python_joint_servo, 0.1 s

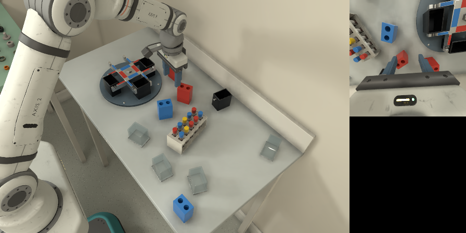R joints -19 36 92 0 52 16, 611 189 114, 0 0 -100, -4 100 0, 58. Torso joints 515. Base. Camera 230 -432 818, 33 52 -79, 85 -53 1
arm.servo_j([-0.329, 0.634, 1.600, 0.004, 0.906, 0.283])
arm.gripper.move(0.058)
torso.move(0.515)
base.move(0.000, 0.000, 0.000)

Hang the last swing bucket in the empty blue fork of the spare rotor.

arm.servo_j([-0.240, 0.709, 1.460, 0.005, 0.971, 0.229])
